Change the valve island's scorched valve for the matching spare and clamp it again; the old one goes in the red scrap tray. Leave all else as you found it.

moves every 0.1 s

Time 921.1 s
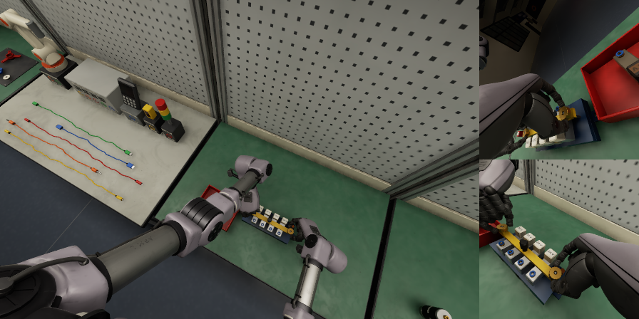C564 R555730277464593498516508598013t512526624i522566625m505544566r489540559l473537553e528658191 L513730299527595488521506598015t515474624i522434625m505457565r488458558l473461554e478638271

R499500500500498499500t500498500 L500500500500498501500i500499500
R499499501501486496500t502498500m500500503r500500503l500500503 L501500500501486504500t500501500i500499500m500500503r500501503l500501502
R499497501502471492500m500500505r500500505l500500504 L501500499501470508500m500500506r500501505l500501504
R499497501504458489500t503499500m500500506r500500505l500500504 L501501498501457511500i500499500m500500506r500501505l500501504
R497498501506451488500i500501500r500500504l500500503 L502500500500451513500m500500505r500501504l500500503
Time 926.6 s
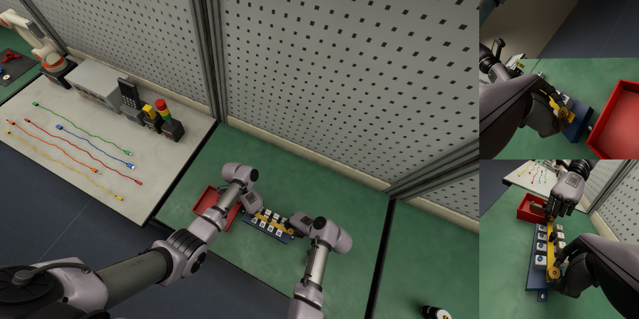C564 R555730278487599488449504586009t512529624i522562625m505544565r488541557l473538553e535656203 L513730300511599503451502587010t515470624i522436625m505456565r488459557l473462552e467651254

R503501497492555512500t505512497i499490497r500501499 L498500499502554486500t501487496i499510497r500499499l500499499
R502501496494549512500t502505499i499495499m500501500l500500499 L498499500499548487500t501494499i500504499m500499500
R501501496497542511500t500499500i500499500m500500502r500499501l500500501 L499500500498542489500t500501500i500499500m500500502r500500501l500500501
R499501498499528507500i500500499r500499501 L499500500498527494500r500501501l500501501
R499500499500513504500t501499500i500500499 L500499499499512498500t500501500
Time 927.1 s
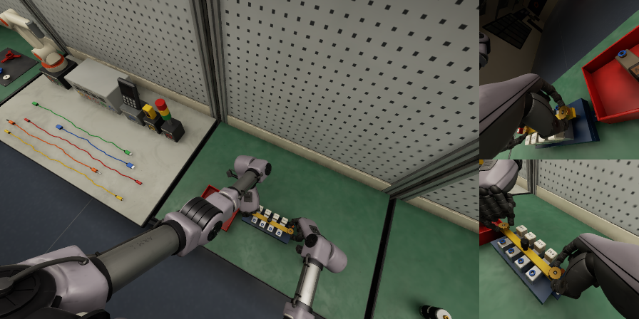C564 R555730278465594498516508598012t512527624i522564625m505544565r488541557l473539553e528658192 L513730299527595488519507598013t515472624i522434625m505456566r488459558l473462553e478638272

Rt501499500i500500499 Lt500501500i500499500
Rt501498500i500502500 L500500499t500502500
hold
R499499500500489497500 L500500500501489503500
R499498500501473493500t501499500i500502500m500500504r500499504l500499503 L501501499502474507500t500501500m500500503r500500503l500500502
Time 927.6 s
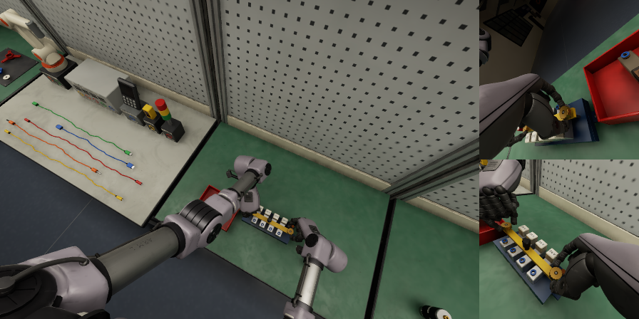C564 R555730277467594495506507600015t513525624i522566625m505544566r488541558l473539553e528658192 L513730299525596492509506599015t515474624i522433625m505456566r488459558l473462553e478640270

R498497502503460489500i500502501m500500506r500499506l500499504 L501501498501460511500t500501500i500499500m500501505r500501505l500501504
R498497502506451488500t502499501i500502501m500500506r500499506l500499504 L502500500500451513500t500501500m500500506r500501506l500501505
R497498502508447489500m500500504r500500504l500500503 L502499501498447514500t500501500i500498500m500500504
R497500501510446490500t501500500 L502500501495446513500m500500503r500500503l500500502
R496501501512446492500m500500502 L501500503493446512500
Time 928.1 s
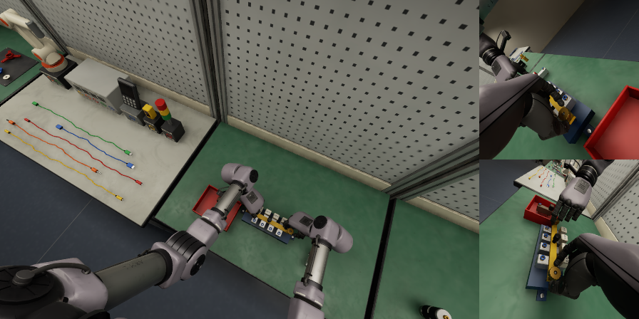C564 R555729278495600492426502567016t515524624i522568626m505543573r489540565l473538559e536655203 L514730300503600501427501568017t515476624i522431625m505457573r489460565l473463558e467652253

R496501500514444495500i500501500r500500501l500500501 L499499504490445511500l500500501
R498501498515444498500 L498499504488445508500
R499501498514446501500i500499500 L497499503487446506500i500499500m500500501r500500501
R500500498514446504500t500504500i499495500 L496501502486446504500t501496500i500502500
R501500499513446506500 L497502502486446501500i500503500
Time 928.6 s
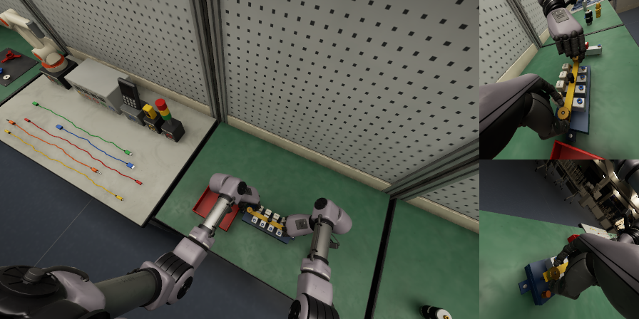C564 R554730278491598515403495474014t515526624i522566626m505543574r489540566l473538559e543650218 L512730301500597477403495477015t515474624i522432625m505457574r489460566l473463559e459656240

R502500498511451507500t500504500i499495500 L497503501487452498500t500496500
R501499499508460507500t500504500i500499500 L498503500490460497500t500496500i500503500
R501500500504477505500t501504499i500495498 L499503500495477498500t500499500i500503500
R500500500499503499500t501510497i499490496m500500497r500501498l500500498 L502502499501503500500i500501500
R499500500494527494500t501512496i499486495r500500497 L504501499507527502500t502492498i500505498m500500498r500500498l500499499
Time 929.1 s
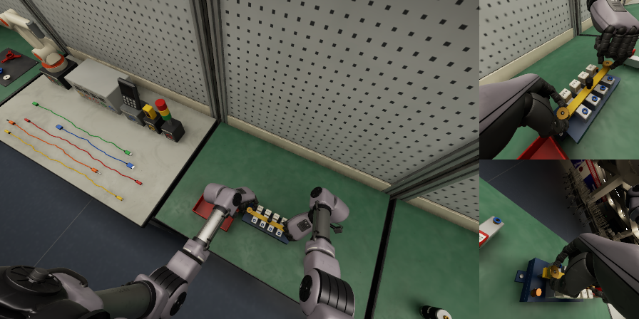C564 R553730278480596517419494441010t514528624i522563625m505543572r489540565l473538558e549641231 L512730300512595470417494445013t515473625i522435625m505457574r489460566l473463559e456657232

R499500500491543492500t501508498i499488497m500500497r500500497l500500497 L504500499511543503500t501487497i499511497m500500497r500500497l500500497
R500499502489551493500t503512497i499490497m500500497r500500497 L505499499514551501500t501485496i499512496m500500497r500500497
R500499502487554495500t504513497i499488496m500500497r500500497l500500498 L504498498514554498500i499512496m500500497r500500497l500500498
R501500502485556497500t504515496i499487495m500500497r500500497l500500498 L503499497514555496500t501484495i499512496m500500497r500500497l500500498
R502500502485556500500t505515496m500500497r500501497l500500498 L502499497513554493500m500500497r500500497l500500498
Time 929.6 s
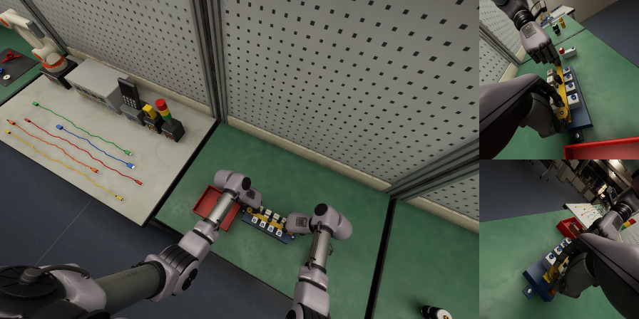C564 R554730279500600501404499529009t512528624i522562625m505544568r489540560l473538555e540652213 L513730300496600493405498532010t515471624i522437625m505457569r489460561l473463555e462655245

R502500501486555503500m500500497r500501497l500501498 L501499497511554490500m500500497r500500497l500500498
R503500500487555506500m500500497l500501498 L500499498509554488500m500500497r500499497l500499498
R503500499488556508500m500500497r500501498l500501498 L500499498507555487500
R503501498490556511500 L500499499504554486500t502485496m500500497r500499498l500499498
R503501497493553512500t504510498i499491497m500501499 L500499500501552486500t501489497i499509497m500500498
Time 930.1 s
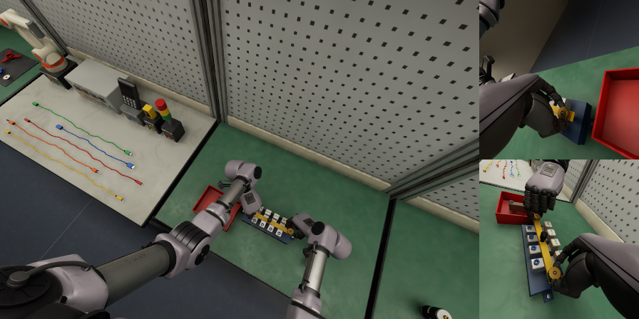C564 R556730278479597488472505596009t512529624i522562625m505544563r488542556l473539552e534656200 L513730299518598500474504597010t515471624i522436625m505456565r488459557l473461552e470649259

R502500496496546511500t502503499i500497499m500500501r500500501 L499499500499545488500t500497499i500503499m500500501r500500501l500500501
R500500496498537509500t500499500i500500499r500499501l500500501 L500499500498536491500t499500500i500499500
R499499498500510503500i500500499 L501499499499510498500t499501500
R499497501501481495500t501499500i500499500 L502500499501481506500i500499500
R498496501504460490500t501498500i500500501 L501501498501460512500t500501500
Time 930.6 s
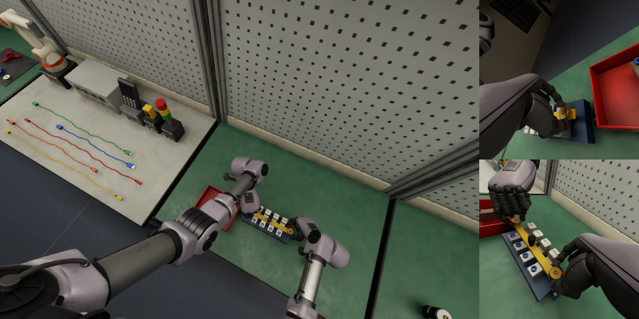C564 R555730278473596491489506599012t512527624i522565625m505544564r488541557l473539553e530657194 L514730299522597497492505600013t514472624i522434625m505456566r488459558l473462553e475643266

R497497502506450488500t500497500i500501500 L501500499500450514500t501502500i500499500
R497499501509447489500i500501499 L501500500497447514500
R497500501511445490500i500501499 L501500501494445513500
R497501500513445493500 L501499503492445512500i500501500
R497501500513446495500m500500501 L499499504490446510500
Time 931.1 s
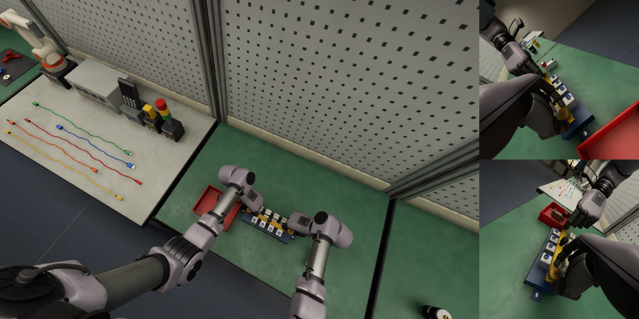C564 R554730278499600498412500547015t512524624i522566625m505544565r488541557l473539553e537655207 L513730300498600497413500549015t515475624i522434625m505456566r488459558l473462553e465653250

R498501499514445498500t501500501i500501501m500500505r500499504l500499503 L498500504488445508500t500501500i500501500m500500502r500501501l500501501
R498500498514446501500t503501501i500502501m500500510r500499509l500499507 L497500503487446506500t500499500i500499501m500500508r500501508l500501506
R500500498514447505500t503505501i500498501m500500508l500499506 L497500502486447503500t500495500i500498500
R501500499513447507500t502506500i500496500 L497501501486448500500i500499500
R502500499510454507500t501501500i500495500 L497503501488454498500t500496500i500499500
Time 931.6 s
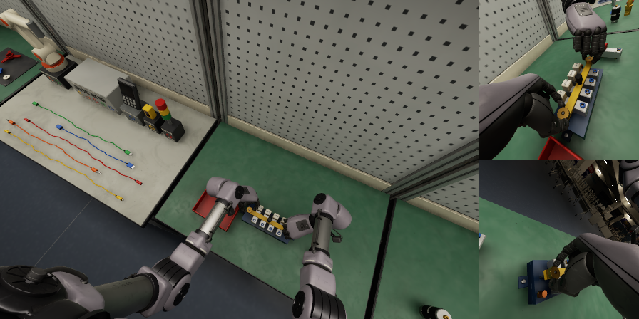C564 R554730278484597518412494453012t515528625i522565626m505543574r489540566l473538560e545647223 L512730300507596472410494457012t514471624i522432625m505457574r489460566l473463559e457657237

R501500500507462507500i499494500 L498504500491462497500t501499500i500501500
R501500500503481504500t500506499i500496499 L500504500t501493498i499507498m500500499r500500498l500500499
R500499500498508498500t500513497i499493497m500500498r500500498l500500498 L503501500502508501500t502487496i499513496m500500497r500500497l500500497
R499500500494529494500t501516495i499486494m500500497r500500497 L504500499507529503500t502485495i499513496r500500497
R499500500491543492500t503516495i499484494m500500497r500500497l500500497 L505499499512544502500t502485496m500500497r500500497l500500498
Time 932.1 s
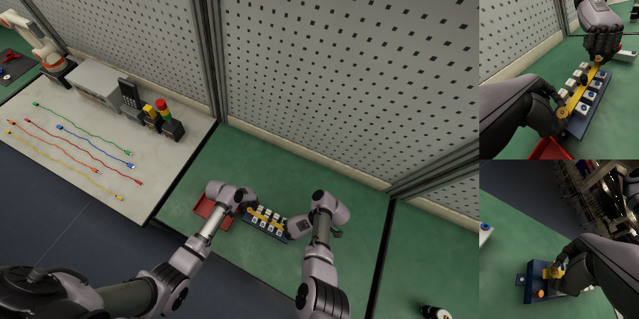C564 R554730278485598517411494455008t513530624i522563625m505543572r489540564l473538558e547644227 L512731300506596473409494459009t514470624i522436624m505456571r489460563l473462557e457657234

R500500501488551493500i499486495m500500497r500500497 L505499498514552500500m500500497r500500497l500500498
R500500501486555495500m500500497r500500497l500500498 L505499497514554498500t502485496m500500497r500500497l500500498
R501500501486556497500m500500497r500500497l500500498 L504499497514555496500m500500497r500500497l500500498
R501500501486555500500m500500497r500500497l500500498 L502499496512554493500m500500497r500499497l500499498
R502500501486556504500 L501499496511555490500
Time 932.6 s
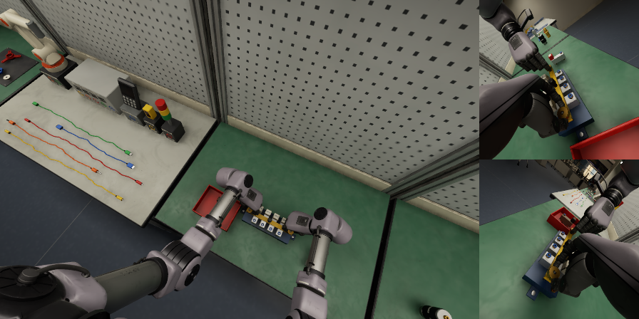C564 R555730279499600496413501549008t512530624i522562625m505544567r489540559l473538554e539653210 L513730300498600498414500551010t514470624i522436624m505456566r488459558l473462553e463654247

R502500500487555507500t507516495m500500497r500501497l500501498 L500499497508555488500m500500497r500499498l500499498
R502500499488556509500 L500500497506556487500
R503501498490556511500m500500497l500501498 L499500498504556486500
R502501497493553512500t505511497i499491497m500500499l500500499 L499500499501552486500t501490497i499507498r500499500
R501500496496545511500t501502500i500498500m500500501r500500501l500500501 L499500500498545488500t500498500i500502500m500500501r500500501
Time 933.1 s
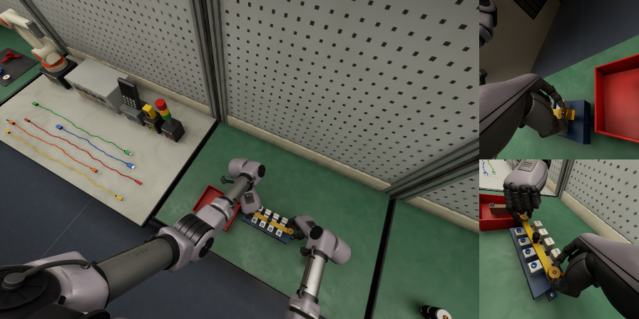C564 R556730278473596491490506599009t512529624i522563625m505544564r488541557l473539552e532657197 L513730299523597497493505600010t515470624i522436625m505456564r488458557l473461552e472646263

R500500497498537510500t500499500i500500499 L499499500497537490500t500501500i500499500l500500501
R499500498499523506500i500500499 L500499499498522494500r500501500
Rt501499500 Lt500501500
Ri500501500 Lt500501500i500499500
Rt500497500i500503501 L500500500
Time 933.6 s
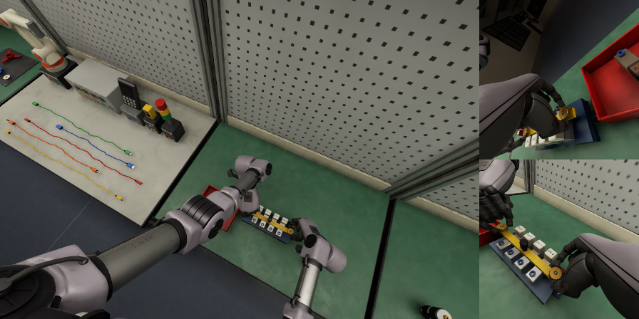C564 R555730277464593498516508598012t512527624i522565625m505544565r488541558l473539554e527658191 L513730299527595488520507598014t515473624i522434625m505456565r488459557l473461553e479637273

Rt500496500i500503501
Rm500500501 L499500500500501500500i500501500
Rt502499500i500501500m500500505r500499504l500499503
Ri500501500m500500506r500499506l500499504
R500500500500498500500t502500500m500500506r500499506l500499504 L500500500500497501500
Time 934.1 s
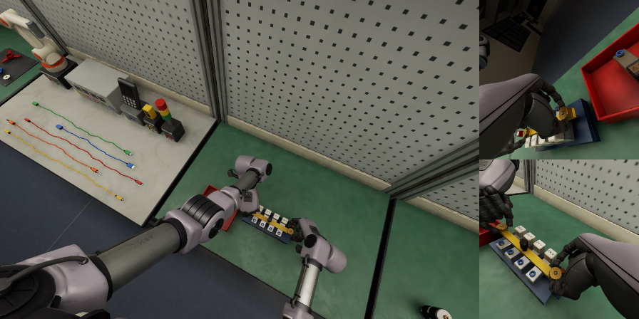C564 R555730277465593498516508598017t513524624i522568626m505543571r489540562l473538557e527658191 L513730299527595488520507598014t515474624i522435625m505456565r488459557l473461553e479637273

R499499500501485497500i500501500m500500504r500500504l500500503 L501500500501485504500
R499497501502471493500t501500500 L501500499502471508500
R498497502504458490500 L501500498501459511500
R497497502506450488500m500500501r500500501 L502500500500450513500
R497498502509447489500 L502500501497447514500
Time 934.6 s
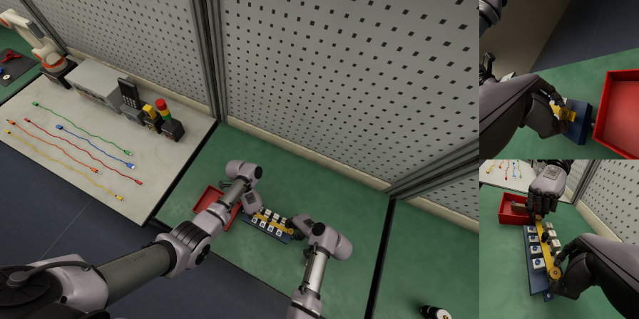C564 R555729278485598488453504588017t514524624i522569626m505543574r489540566l473538559e533657199 L514730300512599503455503589014t514474624i522435625m505456565r488459557l473461553e470649259

R496500501511446491500 L501500501495446513500
R497501500512446493500 L501499503492446512500t500501500m500500501r500500501
R497501499513445495500 L499499503490446510500
R497501499515445498500 L498499504488445508500
R499501498514446501500t501501500i500499500 L497500503487447506500t501498500i500498501m500500509r500501508l500501507
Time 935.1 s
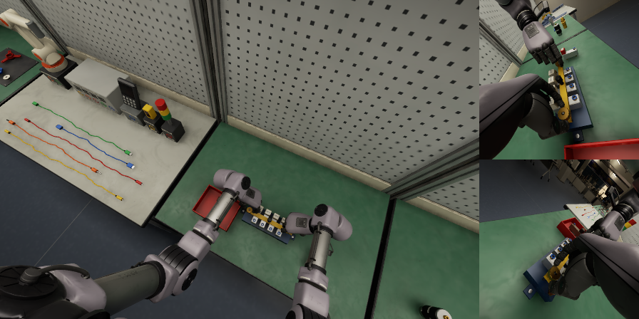C564 R554730278499600507400498509017t515524624i522569626m505543574r489540566l473538559e540652212 L513729300496599487401497511015t514475624i522434625m505456566r488459558l473461553e462655245

R500501498514446504500t501505500i500495500 L496501503486446503500t501494500i500498501r500501508
R501500499513447507500t500505500 L496502502486447500500
R501500499510454508500t500504500i500495500 L497503501488454498500t500495500i500499500
R502499500507462507500t500499500i500495500 L499504500490462497500t500498499i499504499
Rt500503499i500497499 L501503500496482498500t501492498i499510498m500500498r500500498l500500498
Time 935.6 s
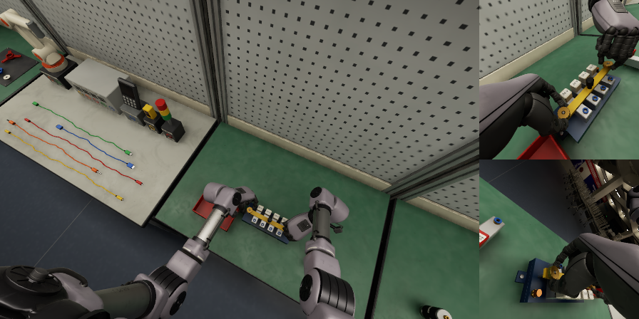C564 R553730278476596517426493433012t515526624i522564626m505543574r489540566l473538559e549640231 L512730301516594469423492437011t514471624i522434625m505456574r489460566l473462560e456657232

R500499500498508498500t500509498i499492497m500500498r500500498l500500499 L503502499502508501500t502486496i499514496m500500497r500500497
R500500500494529494500t501514496i499486494m500500497r500500497l500500497 L505501498507529502500t503484495i499514495m500500497r500500497l500500497
R500500500491543492500t502515496i499484494m500500497r500500497 L505500498511543502500t503483495m500500497r500500497
R500500501488551492500t504515496i499486495m500500497r500500497l500500498 L505500497514551501500i499513496m500500497r500500497l500500498
R500500501486554495500m500500497r500500497l500500498 L504500496514553498500t503484495m500500497r500500497l500500498
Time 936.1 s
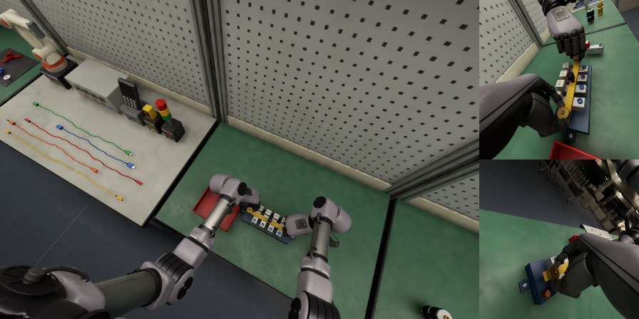C564 R554730278496599511400497491009t512529624i522562625m505543570r489540562l473538556e543649219 L513730300497598482400496495009t514470624i522436625m505456569r489460561l473462556e459656240

R501500501486556498500m500500497r500500497l500500498 L503500496514555495500m500500497r500499497l500500498
R502500501486556501500t506515496m500500497r500501497l500500498 L502500496513555493500
R502500500486555503500 L501500496510554491500m500500497r500499498l500499498
R503501499486556506500m500500497r500501497l500501498 L500500496508555488500
R503501498488555509500 L499500497506554487500m500500497r500499498l500499498
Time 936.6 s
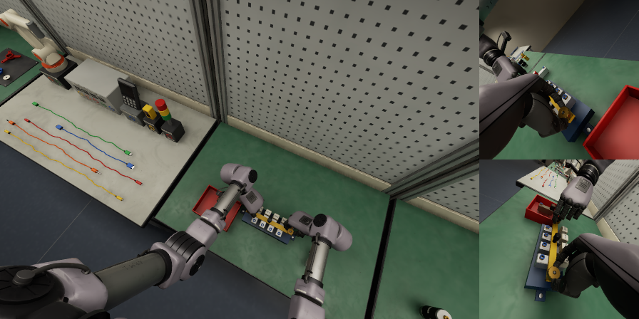C564 R555730279490599488439503579009t512529624i522562625m505544566r488541557l473538553e536655205 L513730300508600503441502581009t514470624i522436625m505456565r488459557l473461553e466652253

R503501497491555511500m500500497r500501498l500501498 L498501498504554486500
R502501496493553512500t504510498i499491497m500500499r500501500l500500499 L498501499501551487500t501490497i499509497
R501501496496546512500t501502500i500498500m500500501r500500501l500500501 L498500499499545488500t500498500i500502500m500500501r500500501l500500501
R500500496498534509500t500499500i500500499 L499500500498534491500t500501500i500499500r500501501
R498499498500507502500i500500499 L500500499499506499500
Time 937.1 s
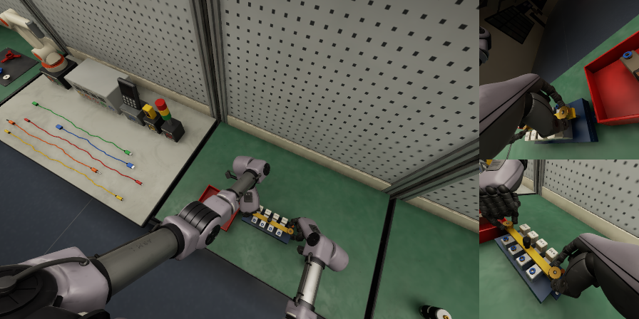C564 R555730277466594496510507599011t512528624i522565625m505543565r488542557l473539553e529658193 L513730299527596490514506599012t514472624i522434625m505456565r488459557l473461553e477640270

R497497500501480495500t501499500i500500499 L500500499501480506500t500501500i500499500
R498497501504460490500t501499500 L501501498501460512500
R498497502506451488500t500497500i500502500 L502500499499451514500t500502500i500498500
R497498502509446488500 L502500500497446514500t500502500i500499500
R496500501511446491500 L500500502495446513500
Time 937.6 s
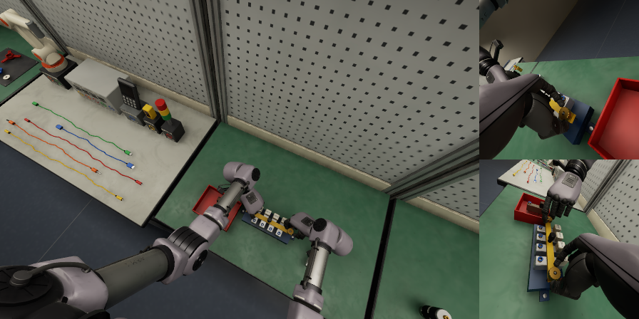C564 R555729278491599490436502577015t512525624i522567625m505544565r488542557l473539553e535656202 L514730299507600502439502579016t514474624i522433625m505456565r488459557l473461553e468650256

R496501500512446493500t501499500m500500503r500499503l500499502 L500499503492446512500
R498501500513446495500t502500500i500501500m500500506r500499505l500499504 L499499504490446510500
R498501499514446499500t502500500m500500506r500499506l500499505 L498499504488446508500t501501500m500500504r500501504l500501503
R499501498514447502500t502501501i500501501m500500506r500499506l500500504 L497499503487446506500t501498500i500501500m500500510r500501509l500502506
R500500498514447504500t501504500i500497500l500500503 L497500502486447503500t501494500i500504500
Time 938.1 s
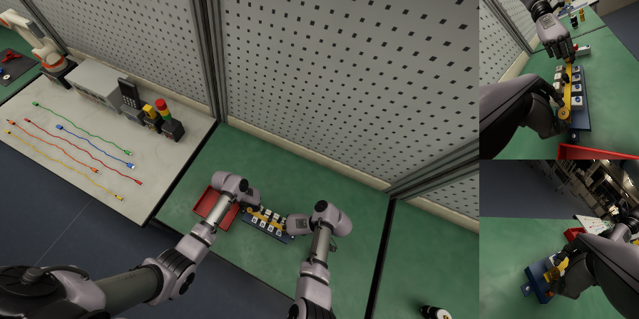C564 R554730278495599511401496490016t515525625i522568626m505543573r489540565l473538559e542651216 L513729300497598481400496492014t515474624i522433625m505457572r489460563l473463558e460656243

R501500498513447506500t501505500i500496500 L496502501486447500500m500500505l500500503
R501500499510454507500t500506500i499495500 L496503501488454498500t500495500i499504500
R501500500507462507500t500499500i500496500 L498504500491463497500t501496499i500505499m500500499
R500500500503480504500t500503499i500498499 L500504500496480498500t502490497i499511496m500500497r500500497l500500498
R500500500499506499500t501509497i500493497m500500498r500500498l500500498 L502503500502506501500t503484495i499514495
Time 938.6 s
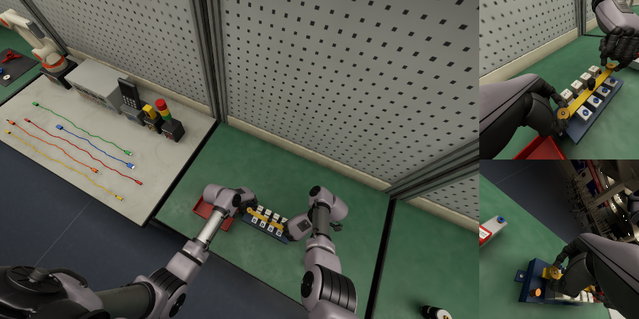C564 R553730278476596516426493434011t515527624i522564625m505543574r489540566l473538560e549639233 L512730300516594469422493437010t514471624i522437625m505456572r489460564l473462558e455657231

R500500500495527494500t501515496i499488496m500500497r500500497 L503501499507527503500m500500497r500500497l500500497
R499500500491542492500i499488496m500500497r500500497l500500497 L504500498511542503500m500500497r500500497
R499500501488551493500t503515496i499487496m500500497r500500497 L505500497513551501500m500500497l500500498
R500500502487554495500t505515496m500500497r500500497l500500498 L504500497514554498500m500500497r500500497l500500498
R500500502486556497500m500500497r500500497l500500498 L503500497514556495500
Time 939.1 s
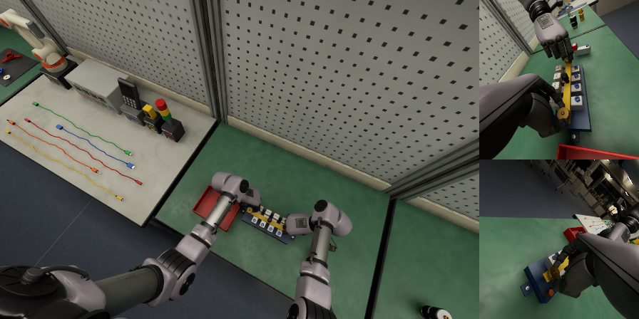C564 R554730278499600506400498510009t513529624i522562625m505543569r489540561l473538556e542651216 L513730300496599487401498512010t514471624i522437625m505456568r489460560l473462555e460656242

R501500501486555500500m500500497r500500497l500500498 L502501496513555493500m500500497r500499497l500499498
R502500501486555503500 L501500496511555491500
R503501500487555506500m500500497r500501498l500501498 L500500497509555489500m500500497r500499498l500499498
R503501500488556509500 L499501498507556487500
R503501498490555511500t506515496m500500497r500501498l500501498 L498501499504555485500
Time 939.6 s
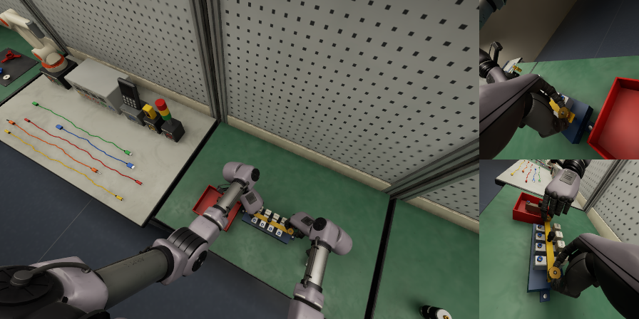C564 R555730278484598487454504589009t512529624i522562625m505543565r488541557l473539553e535656202 L513730300512599503456503590010t515471624i522437625m505456564r488459557l473461552e468651255

R503501497493553511500t504511497i499491497m500500499r500501499 L498501499501553486500t501489497i499509497m500499499r500499499l500499499
R502501497496546511500t501503499i500497499m500500501r500500501l500500501 L499500500499545488500t500497499i500503499m500499500r500499500l500500501
R501501497498538510500t500499500i500501500r500499501 L500500500497538490500t500501500i500501500m500500501r500500501l500500501
R500500498499525506500 L500500500498525494500t500501500i500499500r500501501
Rt501499500 L500499500499511497500t500501500
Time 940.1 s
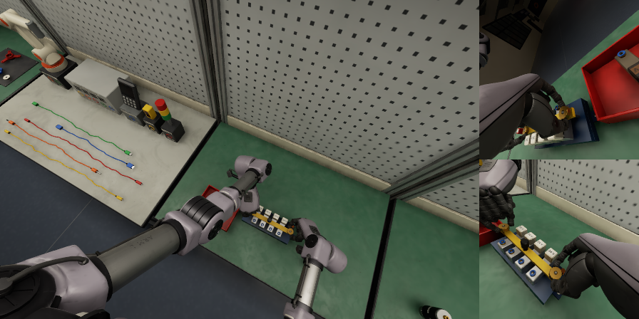C564 R555730277464593498516508598012t512527624i522565625m505543565r488540558l473539554e528658191 L513730299527596488519506598013t515472624i522434625m505456564r488459557l472461553e478638272

R500500500t501499500i500501500 Lt500501500
Rt500497500i500502500 L500500500500501500500t500502500i500498500
Rt500497500i500502500 Lt500502500
Rm500500501r500500501
Rt502499500i500501500m500500504r500500504l500499503 L500499500500499500500t500502500m500501504r500501503l500501502
